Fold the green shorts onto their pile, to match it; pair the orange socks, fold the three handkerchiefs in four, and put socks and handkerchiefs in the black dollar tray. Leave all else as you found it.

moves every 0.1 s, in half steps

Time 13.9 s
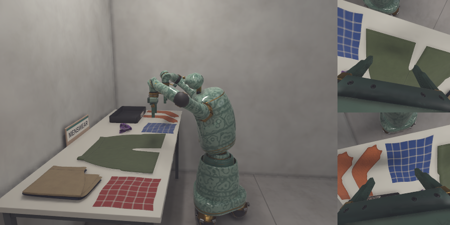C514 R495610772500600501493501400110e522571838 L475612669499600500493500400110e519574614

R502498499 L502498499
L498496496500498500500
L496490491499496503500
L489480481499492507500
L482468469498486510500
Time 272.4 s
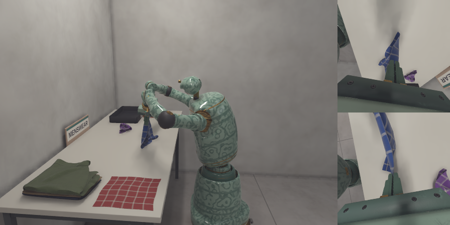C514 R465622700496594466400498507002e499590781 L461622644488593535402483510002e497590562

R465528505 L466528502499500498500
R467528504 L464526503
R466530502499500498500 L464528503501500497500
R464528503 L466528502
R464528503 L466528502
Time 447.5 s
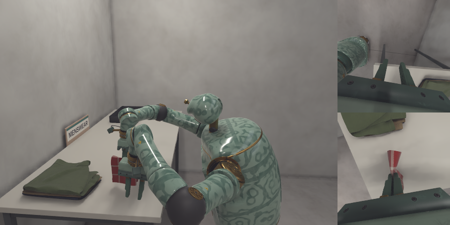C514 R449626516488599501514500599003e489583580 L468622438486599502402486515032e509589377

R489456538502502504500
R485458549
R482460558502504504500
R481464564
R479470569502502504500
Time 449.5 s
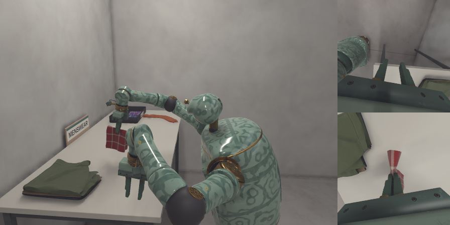C514 R429612581480598504521500598003e504578607 L468622438486599502402486515032e509589377

R483500569503504501500
R482498567502504504500
R484498567
R485498564501502502500
R485500559
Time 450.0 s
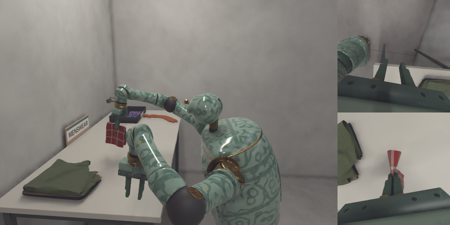C514 R424612599479598505523500597003e504580608 L468622438486599502402486515032e509589377

R487500554501502502500
R490498546502502504500
R491498539
R493498529
R495498522
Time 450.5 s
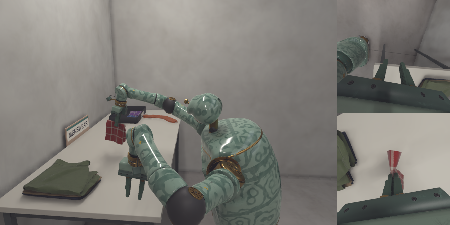C514 R421612611477597505524500597003e502581607 L468622438486599502402486515032e509589377

R496498515
R498498510
hold
hold
hold
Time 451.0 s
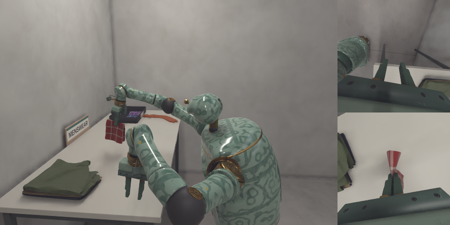C514 R420612613477597505524500597003e501581605 L468622438486599502402486515032e509589377

hold
hold
hold
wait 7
B500498500
B500495500
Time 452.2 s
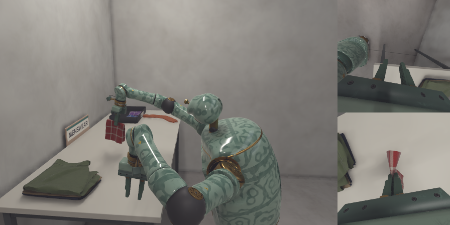C514 R420612613477597506524500597003e502581606 L468622439486599502402486515032e509589377

B501490501
B501485501
B501481502
R503500503500502500500 B501477502
R503498501 B502472502
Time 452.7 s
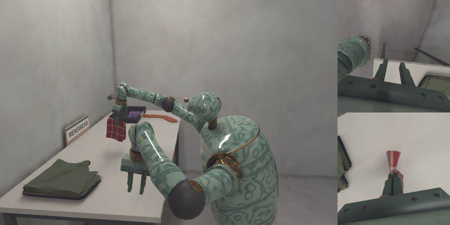C514 R420612622477597506524500597003e502581614 L469622447486599502402486514032e510589385

B502468502
B502464503
B503460503
B503455503
B503452503
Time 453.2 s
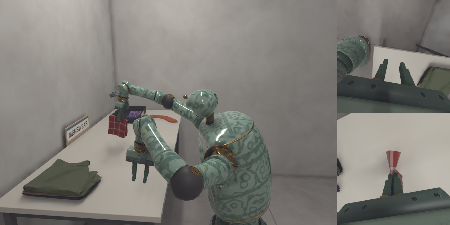C514 R419612641477597506523500597003e501581632 L470622467486599502402486513032e512589404

B503449504
B504445504
B504442505
B504439505
B504436505
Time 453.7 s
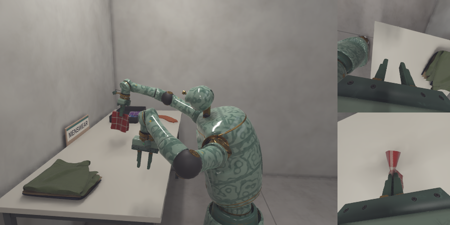C514 R418612669477597505522500598003e500581661 L472622496486599502402486512032e515589433

B504434505
B504432505
B504430505
B505428505
B505426505
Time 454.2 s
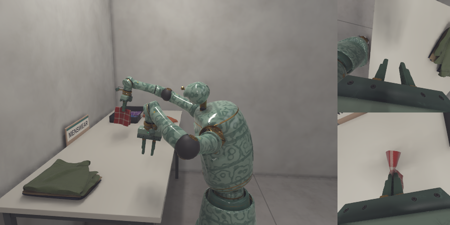C514 R416612703477597505520500598003e498581695 L473622531486599501402486510032e517589468

B505425505
B505424506
B505423506
B505423506
B505423506
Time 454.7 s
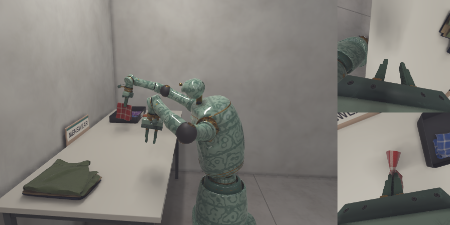C514 R413612740477597504518500598003e496581734 L474622569486599501401486508032e519589507

B505423506
B505423506
B505424505
B505425505
B505426505
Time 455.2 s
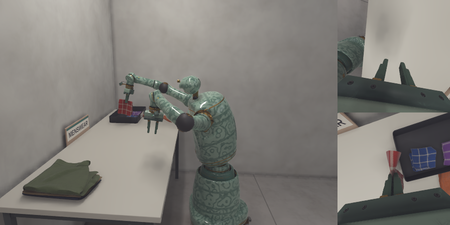C514 R410612777477597504516500599003e492581773 L474622607486599501401486506032e520589546

B505427506
B504429506
B504431505
B504434504
B504436505
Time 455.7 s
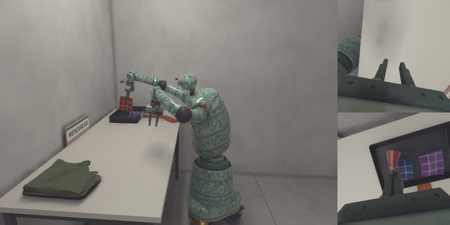C514 R406612810477597503514500599003e488581808 L473622642486599500401486504032e521589582

B504439505
B504441504
B504445504
B503448504
B503452504
